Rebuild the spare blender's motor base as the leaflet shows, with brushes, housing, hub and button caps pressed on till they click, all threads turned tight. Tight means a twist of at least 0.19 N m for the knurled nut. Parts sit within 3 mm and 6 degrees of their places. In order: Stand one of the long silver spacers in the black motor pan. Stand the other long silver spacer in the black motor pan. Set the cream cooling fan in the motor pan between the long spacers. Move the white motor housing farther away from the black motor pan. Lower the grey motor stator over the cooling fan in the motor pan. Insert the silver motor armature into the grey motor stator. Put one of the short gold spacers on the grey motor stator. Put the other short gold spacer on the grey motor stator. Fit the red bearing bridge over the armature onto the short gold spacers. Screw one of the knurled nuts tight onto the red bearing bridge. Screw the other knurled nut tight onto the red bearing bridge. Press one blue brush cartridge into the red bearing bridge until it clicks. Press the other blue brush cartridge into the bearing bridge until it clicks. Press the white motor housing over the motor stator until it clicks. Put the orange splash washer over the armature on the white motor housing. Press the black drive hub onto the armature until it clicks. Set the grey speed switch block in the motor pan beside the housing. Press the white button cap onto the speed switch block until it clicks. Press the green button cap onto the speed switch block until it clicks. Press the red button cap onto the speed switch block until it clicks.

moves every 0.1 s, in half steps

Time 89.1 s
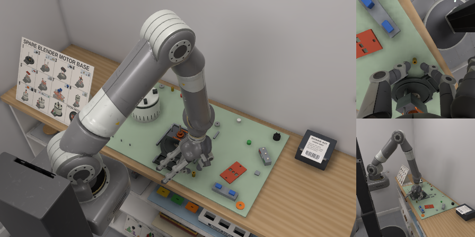C547 R509783452495600499406495467024t500475676i530624657m500522678r470624657e492621426

hold
R500500500
hold
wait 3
R500502500
R500508500
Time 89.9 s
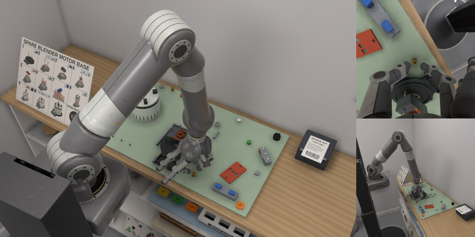C547 R509783452495600499406495467024t500475676i530624657m500522678r470624657e492621427

R500516500
R501524502
R501526502
R499524498
R499512498
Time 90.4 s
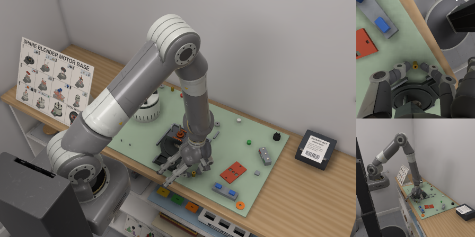C547 R509790452495600498406495467024t500475676i530624657m500522678r470624657e495626430

hold
R500500500
hold
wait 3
Rt500504500m500495500
hold
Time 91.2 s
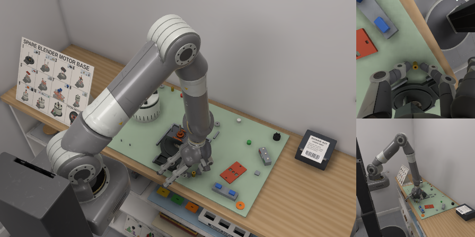C547 R509790452495600499406495467020t500477676i530624657m500520678r470624657e495626430

Rt500504500m500495500
Rt500504500m500495500
Rt500504500m500495500
Rt500504500m500495500
Rt500501499m500496498
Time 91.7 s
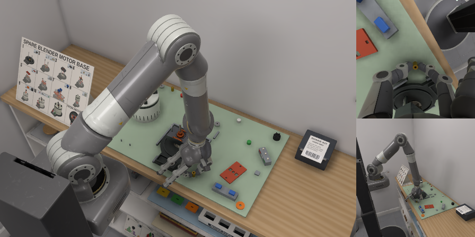C547 R509790452495600499406495467011t500481676i530624657m500515679r470624657e495626430

Rt500505498i500496504m500490496r500496504
Rt500509496i500493506m500484493r500493506
Rt500511496i500493506m500483493r500493506
Rt500512496i500492506r500492506
Ri500492506r500492506
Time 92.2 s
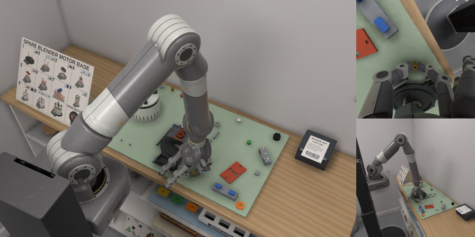C547 R509790452495600499406495467008t500482675i530615664m500513678r470616664e495626430

Ri500492506m500484493r500492506
Ri500492505r500492505
Ri500492505r500492505
R498490501i500492505r500493504
R499476503500502500500i500492504r500493504
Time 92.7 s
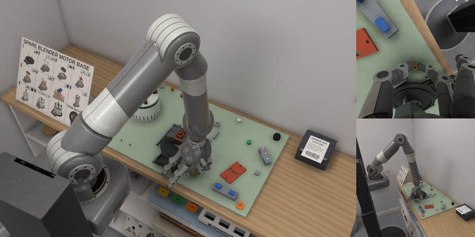C547 R509789452495600499406495467008t500482675i530605672m500513678r470605672e495625430

R499452515500508500500
R496422536500514500500r500495502
R494406558498518501500i500496502
R490404576499522503500i500496502r500497501
R489414585501524502500r500496502
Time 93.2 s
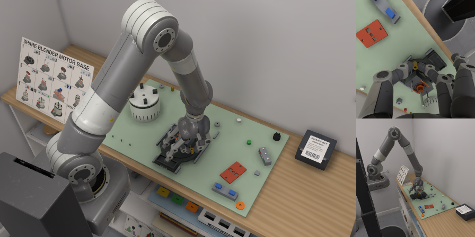C547 R507766467495600499402495483008t500482675i530596676m500513678r470597675e483613426

R491430584500524500500
R493454573500522500500
R494478558501518502500
R497496537501514502500
R500510517500508500500
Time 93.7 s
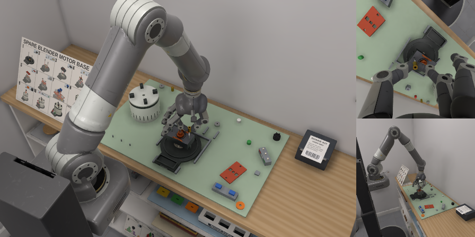C547 R506758482495600500400495501008t500482675i530595676m500513678r470594677e476611430

R500512504
hold
hold
R500500500
hold
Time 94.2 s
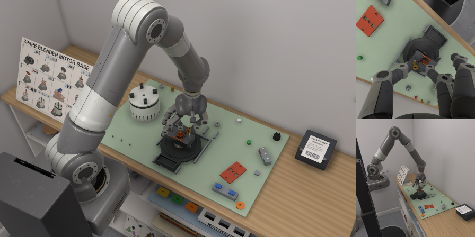C547 R505759482495600500400495501008t500482675i530595676m500513678r470594677e477612432

hold
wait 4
R500502500
R500506500
R500506500
R500506500
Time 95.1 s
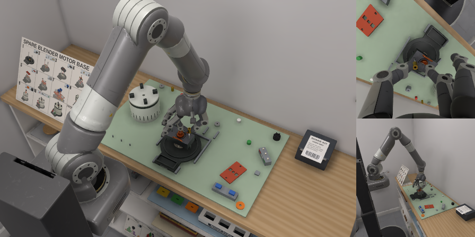C547 R505760482495600500400495501008t500482675i530595676m500513678r470594677e477612432

R499506498
R499506498
R498506501
R498506501
R500504500
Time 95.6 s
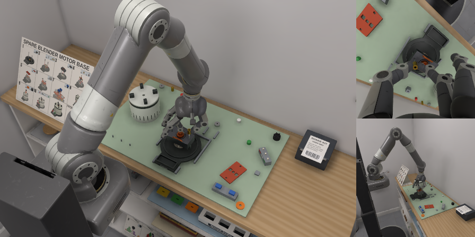C547 R505762482495600500400495501008t500482675i530595676m500513678r470594677e478613433

hold
hold
R500500500
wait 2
R500518500
R500534500
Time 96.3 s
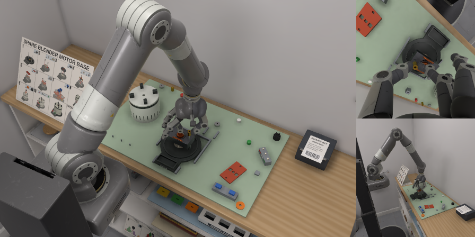C547 R505765482495600500400495501007t500482675i530595676m500513678r470594677e479614434

R500538500e512520521
R500534500e509520520
R500518500e506510511
Re501502504
R500500500
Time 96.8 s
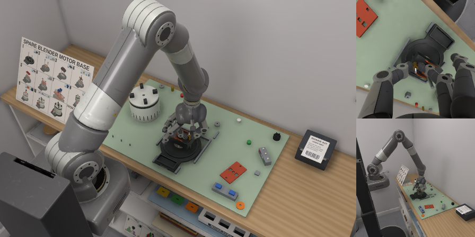C547 R505770482495600500400495501008t500482675i530595676m500513678r470594677e481618437

hold
hold
hold
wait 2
R500504500
hold
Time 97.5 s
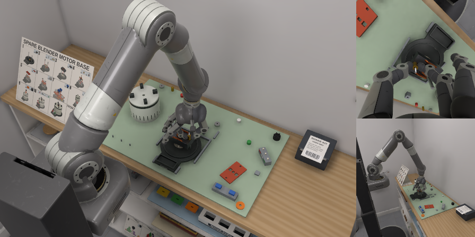C547 R505771482495600500400495501008t500482675i530595676m500513678r470594677e481618438

hold
R500500500
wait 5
Rt500506498m500492497
R500498500t500499500m500499500
Rt500498500m500501500
R500496500t500497500m500502500
